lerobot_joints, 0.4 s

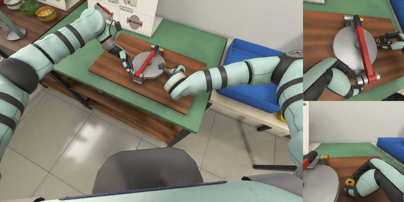R joints 74 49 -89 117 49 -111 -154, 530 -132 24, 58 36 -73, 53 -85 0, 7, tips 13 26 104, 13 53 105, 5 37 57. L joints 76 33 -60 60 141 -103 71, 511 47 65, -84 -34 -42, -53 33 78, 8, tips 13 -24 104, 14 -53 105, 5 -37 57. Torso joints 204. Base. Head -5 54. Camera 154 -6 503, 43 -5 -90, -8 -100 2
{"right_j1.pos": 73.8, "right_j2.pos": 48.6, "right_j3.pos": -89.2, "right_j4.pos": 117.3, "right_j5.pos": 49.3, "right_j6.pos": -110.9, "right_j7.pos": -153.6, "right_grip.pos": 8, "right_thumb_x.pos": 12.8, "right_thumb_y.pos": 25.6, "right_thumb_z.pos": 104.1, "right_index_x.pos": 12.8, "right_index_y.pos": 52.9, "right_index_z.pos": 105.0, "right_middle_x.pos": 5.5, "right_middle_y.pos": 36.9, "right_middle_z.pos": 57.3, "left_j1.pos": 76.4, "left_j2.pos": 33.4, "left_j3.pos": -60.3, "left_j4.pos": 60.0, "left_j5.pos": 140.5, "left_j6.pos": -103.1, "left_j7.pos": 71.3, "left_grip.pos": 10, "left_thumb_x.pos": 13.0, "left_thumb_y.pos": -24.4, "left_thumb_z.pos": 103.9, "left_index_x.pos": 13.7, "left_index_y.pos": -53.2, "left_index_z.pos": 105.2, "left_middle_x.pos": 5.4, "left_middle_y.pos": -36.8, "left_middle_z.pos": 57.5, "t1.pos": 203.7, "forward.pos": 0.0, "left.pos": 0.0, "turn_left.pos": 0.0, "pan.pos": -4.9, "tilt.pos": 54.2}

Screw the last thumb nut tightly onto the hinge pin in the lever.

{"right_j1.pos": 76.9, "right_j2.pos": 46.3, "right_j3.pos": -82.3, "right_j4.pos": 116.6, "right_j5.pos": 71.7, "right_j6.pos": -124.1, "right_j7.pos": -145.8, "right_grip.pos": 0, "right_thumb_x.pos": 14.0, "right_thumb_y.pos": 41.7, "right_thumb_z.pos": 99.2, "right_index_x.pos": 15.2, "right_index_y.pos": 38.2, "right_index_z.pos": 99.6, "right_middle_x.pos": 5.5, "right_middle_y.pos": 37.0, "right_middle_z.pos": 53.7, "left_j1.pos": 76.4, "left_j2.pos": 33.3, "left_j3.pos": -60.4, "left_j4.pos": 60.9, "left_j5.pos": 140.3, "left_j6.pos": -102.6, "left_j7.pos": 71.8, "left_grip.pos": 0, "left_thumb_x.pos": 14.1, "left_thumb_y.pos": -40.0, "left_thumb_z.pos": 99.1, "left_index_x.pos": 14.9, "left_index_y.pos": -37.8, "left_index_z.pos": 99.5, "left_middle_x.pos": 5.5, "left_middle_y.pos": -36.8, "left_middle_z.pos": 54.5, "t1.pos": 203.8, "forward.pos": 0.0, "left.pos": 0.0, "turn_left.pos": 0.0, "pan.pos": -4.9, "tilt.pos": 54.0}
